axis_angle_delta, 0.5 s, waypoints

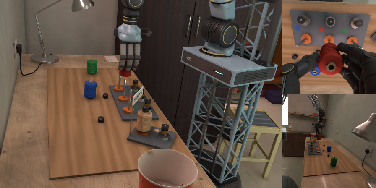R 532 -65 201, 1 0 -100, 29 96 0, 47, tips 0 -33 175, 30 28 177, 0 37 178, -30 28 177. Camera 1171 1009 623, -52 -75 -41, -85 52 11

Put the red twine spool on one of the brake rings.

position: -0.4 0.1 -1.0; rotation: 0.38 0.84 -0.38 0.4; gripper: 3.3; thumb: 0.0 0.7 -0.1; index: 0.0 -0.1 0.0; middle: 0.0 -1.1 -0.2; ring: 0.0 -0.1 0.0
